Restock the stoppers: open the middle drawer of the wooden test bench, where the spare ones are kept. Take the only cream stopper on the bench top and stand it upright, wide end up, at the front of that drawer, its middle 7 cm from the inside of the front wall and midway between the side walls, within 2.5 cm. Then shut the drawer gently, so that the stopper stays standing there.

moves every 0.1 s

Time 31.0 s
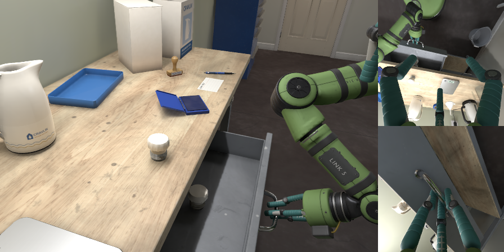C532 R558635373427556539554582482019e564568399 L564527320500600500539500408102e627497307

hold
R501501501500500497530
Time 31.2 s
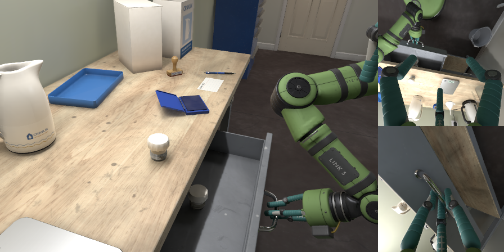C532 R558635373427556539554582481019e564568399 L564527320500600500539500408102e627497307

R500501501e499493499
R499500501
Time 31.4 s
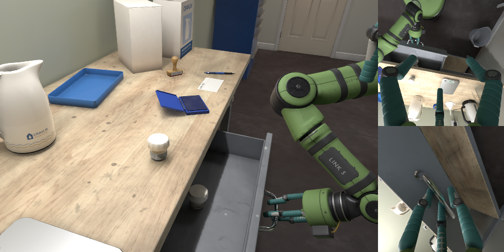C532 R558635373428557539555581482045e563568400 L564527320500600500539500408102e627497307

hold
hold
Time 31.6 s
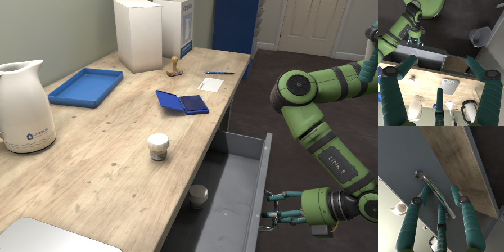C532 R558635374429558539556581482050e563566399 L564527320500600500539500408102e627497307

hold
hold
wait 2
